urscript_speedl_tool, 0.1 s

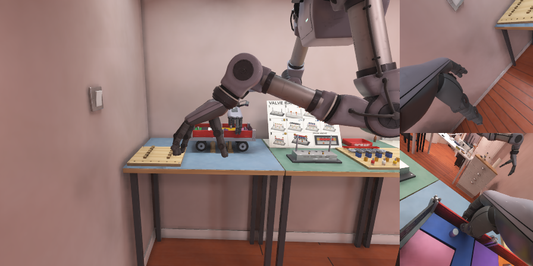R 208 308 1247, 2 100 -8, -2 -8 -100, 3, tips 15 37 124, 21 55 125, 5 55 125, -12 43 55, -28 41 51. L 4 193 573, -1 100 -9, 96 -2 -29, 96, tips 15 12 123, 26 -105 124, 5 -106 125, -16 -106 122, -40 -102 103. Base. Camera 415, 0 24 97, 100 0 0

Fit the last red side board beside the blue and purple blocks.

speedl(in_tool([0.000, 0.000, 0.000, 0.00, 0.00, 0.00]), a=5) # right
rq_move(231) # right
set_thumb([-0.002, -0.030, 0.000]) # right
set_index([0.000, 0.033, 0.000]) # right
set_middle([0.000, 0.029, -0.001]) # right
set_ring([0.000, 0.000, 0.000]) # right
set_little([0.000, 0.000, 0.000]) # right
speedl(in_tool([0.000, 0.000, 0.000, 0.00, 0.00, 0.00]), a=5) # left
rq_move(0) # left
set_thumb([0.000, 0.000, 0.000]) # left
set_index([0.000, 0.000, 0.000]) # left
set_middle([0.000, 0.000, 0.000]) # left
set_ring([0.000, 0.000, 0.000]) # left
set_little([0.000, 0.000, 0.000]) # left
set_base([0.000, 0.000, 0.00])
